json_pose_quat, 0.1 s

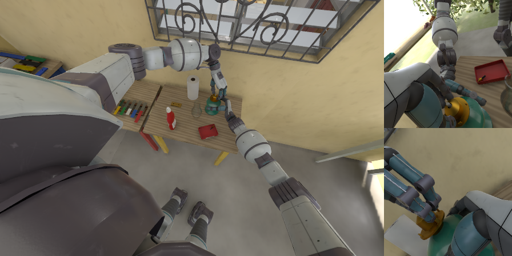R 722 209 83, 2 96 -27, 100 -2 -1, 98, tips 21 -8 153, 30 111 155, 6 108 155. L 724 204 165, 1 0 -100, 33 95 0, 28, tips 18 -31 153, 32 -83 155, 9 -76 152. Base. Camera 131 33 835, 39 24 -89, 52 -85 0
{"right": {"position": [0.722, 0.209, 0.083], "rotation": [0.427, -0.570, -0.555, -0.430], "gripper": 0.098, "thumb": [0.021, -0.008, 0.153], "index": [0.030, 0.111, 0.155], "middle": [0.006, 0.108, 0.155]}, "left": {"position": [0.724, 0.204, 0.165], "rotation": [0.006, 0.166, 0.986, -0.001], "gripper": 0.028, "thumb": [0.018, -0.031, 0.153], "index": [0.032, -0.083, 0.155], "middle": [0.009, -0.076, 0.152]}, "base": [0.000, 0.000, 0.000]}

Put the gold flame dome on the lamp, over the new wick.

{"right": {"position": [0.723, 0.208, 0.084], "rotation": [0.428, -0.569, -0.555, -0.430], "gripper": 0.083, "thumb": [0.022, 0.031, 0.157], "index": [0.030, 0.083, 0.152], "middle": [0.006, 0.094, 0.153]}, "left": {"position": [0.720, 0.203, 0.164], "rotation": [-0.001, 0.100, 0.995, 0.001], "gripper": 0.036, "thumb": [0.021, -0.028, 0.153], "index": [0.033, -0.091, 0.155], "middle": [0.009, -0.082, 0.152]}}
